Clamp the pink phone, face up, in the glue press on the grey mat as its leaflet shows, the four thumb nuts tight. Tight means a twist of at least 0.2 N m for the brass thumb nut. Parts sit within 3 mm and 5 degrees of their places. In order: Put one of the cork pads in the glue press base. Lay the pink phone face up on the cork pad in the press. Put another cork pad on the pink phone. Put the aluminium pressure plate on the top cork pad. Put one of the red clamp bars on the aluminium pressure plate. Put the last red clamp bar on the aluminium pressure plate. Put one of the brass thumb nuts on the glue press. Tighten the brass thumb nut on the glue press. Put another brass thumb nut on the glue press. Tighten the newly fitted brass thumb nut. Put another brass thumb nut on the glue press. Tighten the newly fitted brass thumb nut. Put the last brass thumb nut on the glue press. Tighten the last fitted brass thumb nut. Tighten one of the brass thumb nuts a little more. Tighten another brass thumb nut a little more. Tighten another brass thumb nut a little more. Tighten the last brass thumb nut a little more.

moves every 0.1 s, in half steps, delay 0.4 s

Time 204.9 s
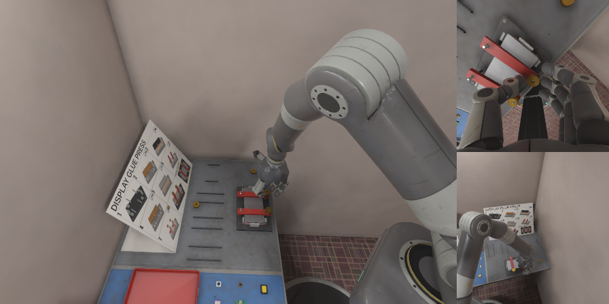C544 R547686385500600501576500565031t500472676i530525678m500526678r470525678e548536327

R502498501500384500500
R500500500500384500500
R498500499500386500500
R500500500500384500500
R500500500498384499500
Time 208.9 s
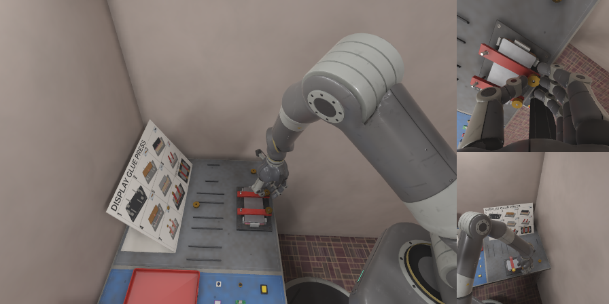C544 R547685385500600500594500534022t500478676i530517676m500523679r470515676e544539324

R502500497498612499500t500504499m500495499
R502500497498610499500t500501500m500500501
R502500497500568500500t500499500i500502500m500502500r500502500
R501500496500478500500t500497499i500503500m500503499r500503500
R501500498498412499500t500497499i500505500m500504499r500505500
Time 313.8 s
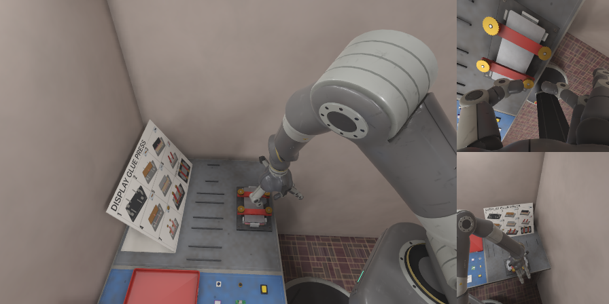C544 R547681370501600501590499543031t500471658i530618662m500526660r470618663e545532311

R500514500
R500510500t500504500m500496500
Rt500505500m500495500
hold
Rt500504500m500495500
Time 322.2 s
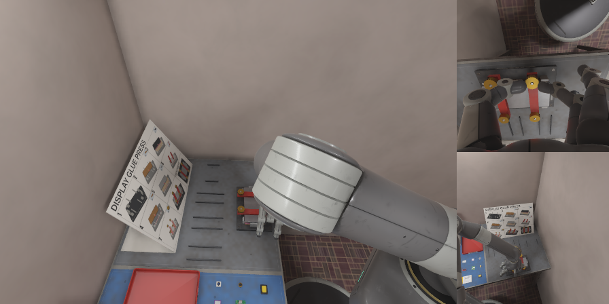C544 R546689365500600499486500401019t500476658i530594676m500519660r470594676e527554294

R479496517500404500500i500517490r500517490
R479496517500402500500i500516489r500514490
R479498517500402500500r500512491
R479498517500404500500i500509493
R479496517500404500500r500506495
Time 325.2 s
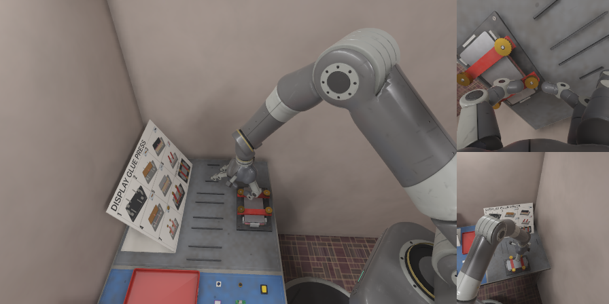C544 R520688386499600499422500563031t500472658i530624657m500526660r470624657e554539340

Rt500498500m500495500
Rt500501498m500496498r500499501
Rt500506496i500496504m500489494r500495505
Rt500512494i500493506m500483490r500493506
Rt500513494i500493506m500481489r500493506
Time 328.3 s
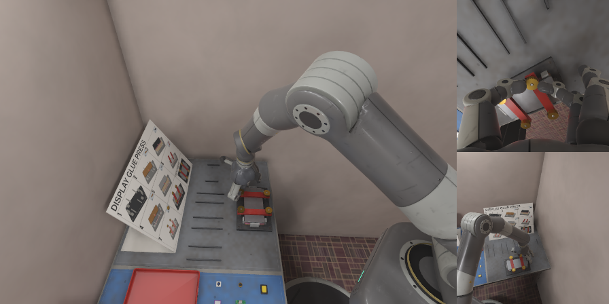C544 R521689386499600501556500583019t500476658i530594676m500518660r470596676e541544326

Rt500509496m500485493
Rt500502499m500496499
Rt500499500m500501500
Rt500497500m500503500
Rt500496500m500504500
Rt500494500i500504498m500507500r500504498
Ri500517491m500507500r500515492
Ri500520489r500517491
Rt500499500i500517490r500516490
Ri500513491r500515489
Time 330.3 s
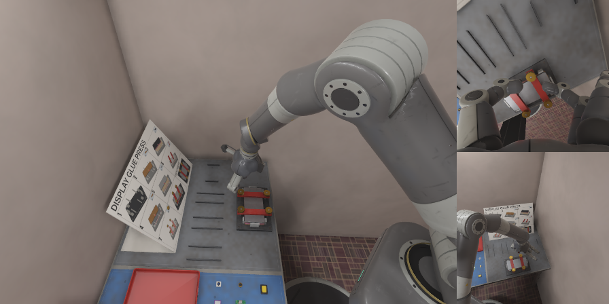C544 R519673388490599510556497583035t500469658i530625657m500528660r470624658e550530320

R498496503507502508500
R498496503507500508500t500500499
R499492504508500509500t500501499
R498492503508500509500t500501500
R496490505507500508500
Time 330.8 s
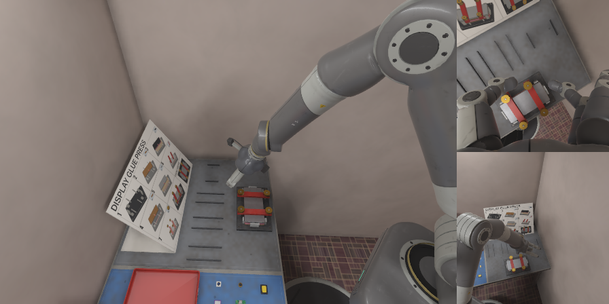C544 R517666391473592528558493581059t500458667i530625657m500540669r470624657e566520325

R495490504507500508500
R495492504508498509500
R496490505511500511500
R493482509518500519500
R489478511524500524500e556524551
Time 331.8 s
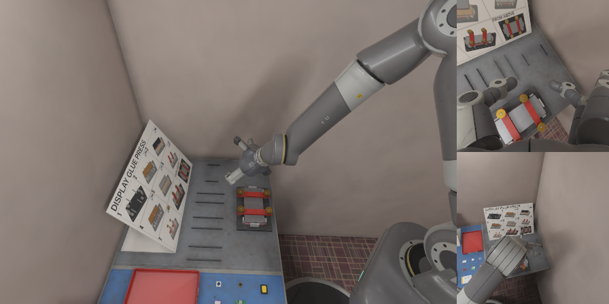C544 R514660394456576547560486579059t500458667i530625657m500540669r470624657e595523349

hold
R500500500
hold
hold
hold
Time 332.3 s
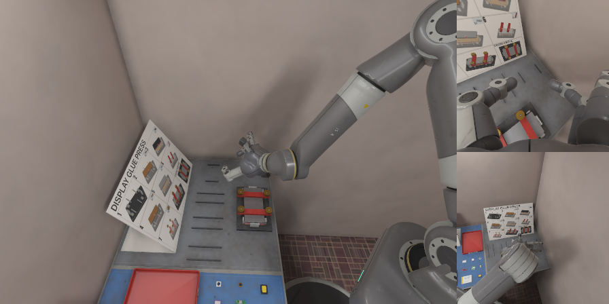C544 R511655397444558559563483576059t500458667i530625657m500540669r470624657e599529357

hold
hold
hold
hold
hold
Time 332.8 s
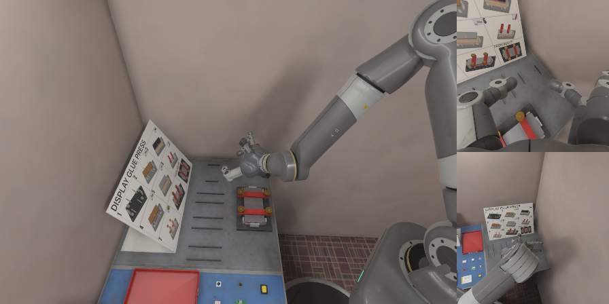C544 R511655397444558559563483576059t500458667i530625657m500540669r470624657e599529357

hold
hold
hold
hold
hold
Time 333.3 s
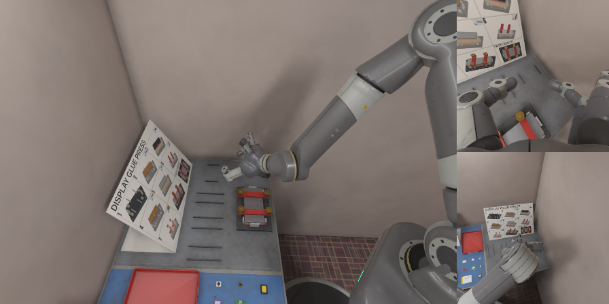C544 R511655397444558559563483576059t500458667i530625657m500540669r470624657e599529357

done
